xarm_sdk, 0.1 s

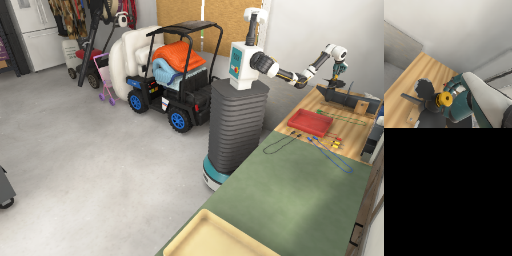R 648 -224 1050, 0 -1 -100, 93 37 0, 31, tips 15 24 124, 24 69 125, 6 69 125, -10 41 57, -22 41 52. Base. Camera -982 -1558 1784, 29 78 -55, 94 -34 0
arm.set_servo_cartesian([648.4, -223.8, 1050.4, -179.9, 0.5, 111.5])
arm.set_gripper_position(271)
arm.move_thumb(15.1, 23.6, 124.3)
arm.move_index(24.0, 68.9, 125.2)
arm.move_middle(6.3, 69.4, 125.2)
arm.move_ring(-9.6, 40.8, 56.8)
arm.move_little(-21.7, 41.4, 51.6)
base.move(0.0, 0.0, 0.0)

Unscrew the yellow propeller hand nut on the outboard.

arm.set_servo_cartesian([649.3, -224.0, 1050.4, -180.2, 0.0, 142.0])
arm.set_gripper_position(137)
arm.move_thumb(15.2, 45.5, 118.3)
arm.move_index(22.4, 59.4, 122.7)
arm.move_middle(6.3, 59.8, 121.7)
arm.move_ring(-10.2, 42.3, 56.0)
arm.move_little(-21.4, 41.5, 51.1)
base.move(0.2, 0.0, 0.0)
